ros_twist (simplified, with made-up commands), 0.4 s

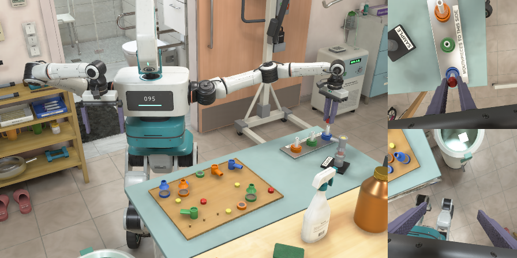R 321 -160 226, 0 0 -100, 1 -100 0, 128. L 22 818 114, 1 -1 -100, -83 -55 0, 23. Base. Camera 1713 281 1030, -87 -5 -50, -5 100 -2

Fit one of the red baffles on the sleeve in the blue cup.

right_twist: {linear: {x: 0.000, y: 0.000, z: 0.000}, angular: {x: 0.00, y: 0.00, z: 0.00}}
right_gripper: {position: 0.128}
left_twist: {linear: {x: -0.006, y: 0.008, z: -0.022}, angular: {x: 0.00, y: 0.00, z: 0.00}}
left_gripper: {position: 0.018}
cmd_vel: {linear: {x: 0.000, y: 0.000}, angular: {z: 0.000}}
